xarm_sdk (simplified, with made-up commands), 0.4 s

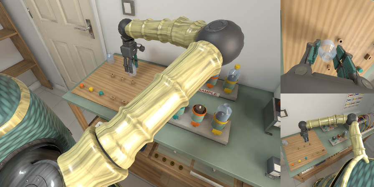R 695 85 95, 1 0 -100, -99 -14 -1, 49. Camera 120 -429 627, 56 45 -70, 59 -81 -5
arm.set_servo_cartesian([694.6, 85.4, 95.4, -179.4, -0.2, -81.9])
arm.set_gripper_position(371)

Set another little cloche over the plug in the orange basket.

arm.set_servo_cartesian([677.9, -10.0, 124.3, -180.0, -0.5, -82.0])
arm.set_gripper_position(347)
